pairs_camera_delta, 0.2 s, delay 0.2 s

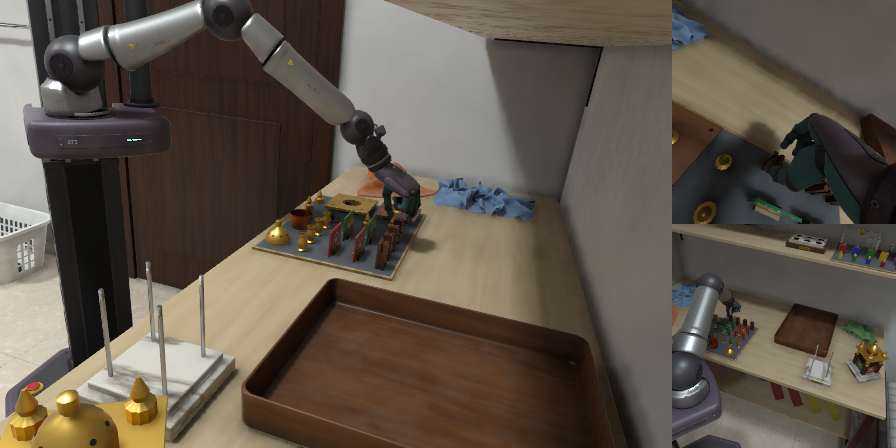R 155 -22 1153, -2 86 51, 94 19 -28, 17, tips 15 24 125, 15 69 125, 6 44 74, -10 40 66, -21 39 59. Camera 472, 8 -93 -37

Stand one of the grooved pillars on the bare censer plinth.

position x=-1 y=+16 z=+7 rotation rx=+0.0 ry=+0.0 rz=-0.1 grip=-1 thumb thumb_x=+0 thumb_y=+0 thumb_z=+0 index index_x=+0 index_y=+0 index_z=+0 middle middle_x=+0 middle_y=+0 middle_z=+0 ring ring_x=+0 ring_y=+0 ring_z=+0 little little_x=+0 little_y=+0 little_z=+0
